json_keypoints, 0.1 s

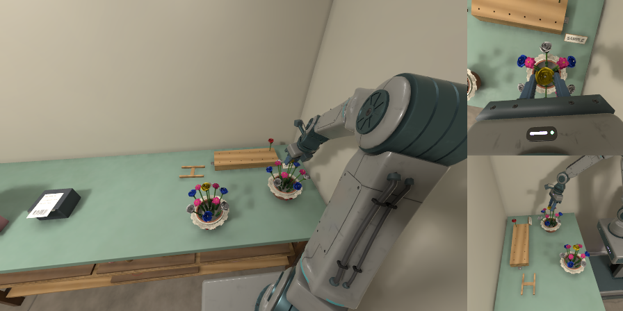R 534 -153 211, 35 10 -93, 26 -96 0, 35. Base. Camera 6 142 736, 74 -7 -67, -10 -100 0
{"arm": {"points": [492.6, -165.1, 323.3, 527.0, -126.7, 211.4, 541.6, -180.1, 211.3]}, "base": [0.0, 0.0, 0.000]}

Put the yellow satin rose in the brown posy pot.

{"arm": {"points": [493.7, -165.2, 321.6, 524.9, -118.5, 209.5, 544.0, -188.3, 209.1]}}
